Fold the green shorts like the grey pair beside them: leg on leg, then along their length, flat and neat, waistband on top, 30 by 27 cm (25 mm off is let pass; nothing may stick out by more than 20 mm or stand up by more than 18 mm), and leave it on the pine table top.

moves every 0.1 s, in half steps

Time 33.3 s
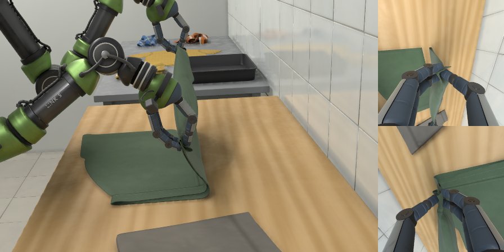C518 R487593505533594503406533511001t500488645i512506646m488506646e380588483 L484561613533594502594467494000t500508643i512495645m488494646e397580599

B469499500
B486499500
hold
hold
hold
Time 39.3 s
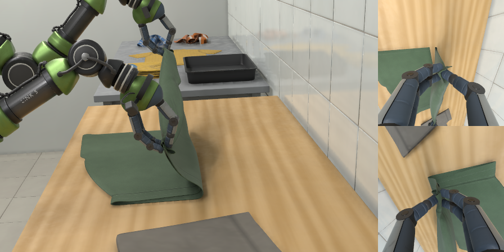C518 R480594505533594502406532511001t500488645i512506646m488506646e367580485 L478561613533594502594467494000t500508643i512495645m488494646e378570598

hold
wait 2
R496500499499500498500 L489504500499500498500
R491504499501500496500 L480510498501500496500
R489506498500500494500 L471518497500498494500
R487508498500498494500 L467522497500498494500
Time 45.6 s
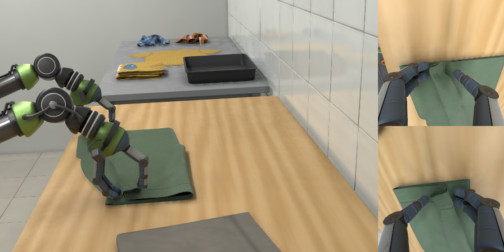C518 R460618503528596502404528505048t500467645i512533646m488532647e345588480 L427618610527596501596473499049t500533646i512467647m488467647e314589582

R500494500498502537500i500501501m500500499 L500496500498502537500m500497500
R500494500499502534500i500498500m500499500 L500496500499502534500m500500499
R500494500499502532500t500503500i500498500m500498500 L499496498498502530500i500502500m500502500
R500496500500502530500t500506499i500495499m500495499 L499496498499502526500m500503500
R500496500498500524500t500499500i500498500m500499500 L499498498499500522500
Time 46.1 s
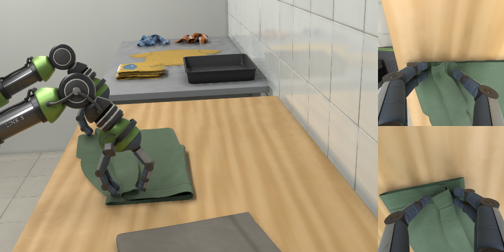C518 R460617503505600500400505506043t500471645i512531646m488530646e357584483 L427618610505600500600495498048t500532646i512467647m488468647e326589586

R500496500500500517500t500498500m500501500 L499498498499500515500i500502500
hold
L498498501
hold
hold
hold
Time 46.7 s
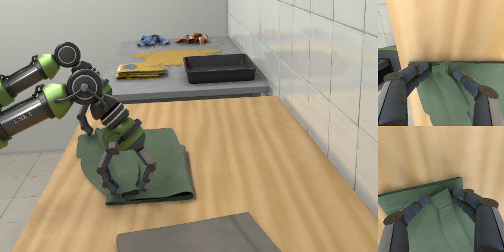C518 R460617504500600500400500506046t500468645i512531647m488531646e361583484 L427618610500600500600500498047t500532646i512468647m488468647e330589587

R497490499 L499488498
R498478501 L499478498
R500468500499500498500 L501470497
R501466504 L503468497
R505470515498496501500 L511470494503502501500
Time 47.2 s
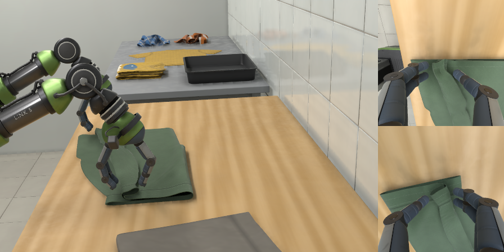C518 R460613504500600500400500506046t500468645i512531647m488531646e362582484 L427614610500600500600500498047t500532646i512468647m488468647e332589588

R507476532499490503500 L519474487501504504500
R512482559499486504500 L534478475501506504500
R516486581499482504500 L546482467499508504500
R519488595499480504500 L552486461499508504500
R519494597500480506500 L554490460500506506500
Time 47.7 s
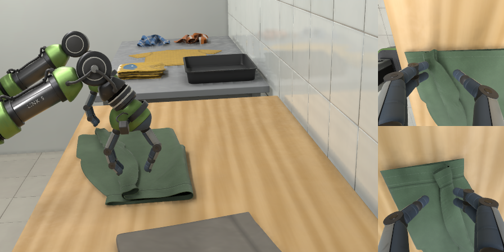C518 R463610516498600499400498497046t500468645i512531647m488531646e368579489 L434610605497600500600503494047t500532646i512468647m488468647e340588589

R520498593500480506500 L554496460500506506500
R520502586500480506500 L552500461500506506500
R518506576500480506500 L551504463500504506500
R518508568500482506500 L547506464502504506500
R514510559501484504500 L542506468501504504500
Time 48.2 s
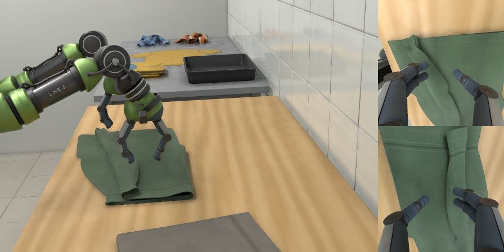C518 R467610533493600498402492483046t500468645i512531647m488531646e376572497 L445611598492600501599508491047t500532646i512468647m488468647e351585589

R513510548501488504500 L535506473501502504500
R508508533501492502500 L523504481
hold
R500500506
hold
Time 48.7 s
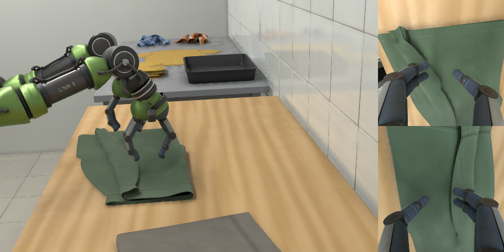C518 R469612540491600497403491478046t500468645i512531647m488531646e379569500 L450612594490600502599510490047t500532646i512468647m488468647e356583588

hold
hold
R499502498t500508500i500492500m500492500 L497502499t500492500i500509500m500508500
R497506499t500512500i500488500m500488500 L497506499t500488500i500513500m500512500
R497510499t500512500i500488500m500488500 L497510499t500488500i500513500m500512500
R497512497t500511500i500489500m500489500 L497514499t500489500m500512500
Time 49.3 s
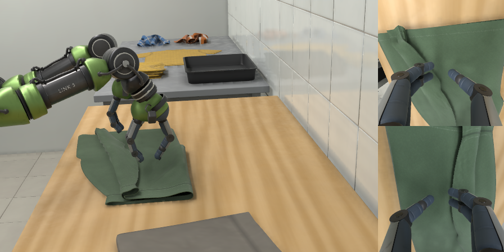C518 R469613540491600498403491478024t500479645i512520647m488521647e379569500 L450613594491600501599510490025t500521646i512480647m488479647e356583588

R497514497t500506498i500495499m500495499 L497516499t500493498i500506498m500505499
R499514496t500502500i500497500m500498500 L497516499498502501500t500497500i500504500m500503500
R499514498t500505499i500496499m500496499 L497516499t500495498i500505498m500504498
R499514498t500513496i500490497m500490497 L498514501t500488496i500510497m500510497
R497512499t500501500i500499500m500499500 L498512501t500498500i500502500m500502500
